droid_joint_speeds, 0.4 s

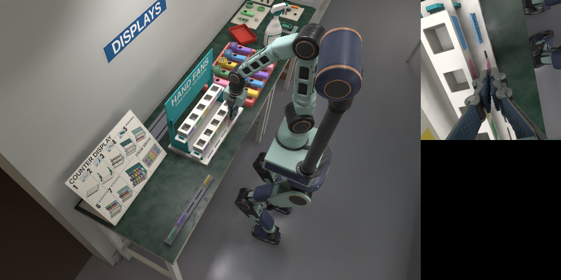R joints -30 2 -33 140 3 35 87, 335 -13 92, 5 0 -100, -100 3 -5, 2. Torso joints 292. Base. Camera -27 914 1266, 27 -52 -81, -89 -46 0

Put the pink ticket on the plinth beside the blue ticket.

[0.07, 0.05, -0.04, -0.01, 0.07, -0.03, -0.17, 1.00, 0.000, 0.000, 0.000, 0.000]
